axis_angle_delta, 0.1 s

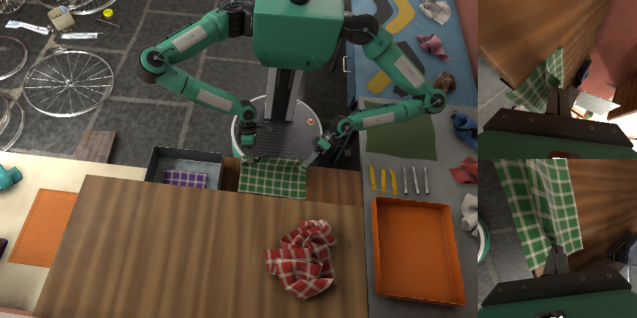R 526 -113 77, 51 18 -84, 86 -1 51, 3. L 523 111 74, 68 -56 -48, 48 -16 86, 2. Base. Camera 1162 -67 1277, -46 -7 -88, -13 99 -1

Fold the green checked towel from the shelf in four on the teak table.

right position: -1.3 -0.1 -1.5; rotation: -0.15 -0.97 0.17 0.9; gripper: 0.5
left position: -1.3 -0.1 -1.5; rotation: 0.23 -0.90 -0.36 4.1; gripper: 0.0
base: 0.0 0.0 0.0
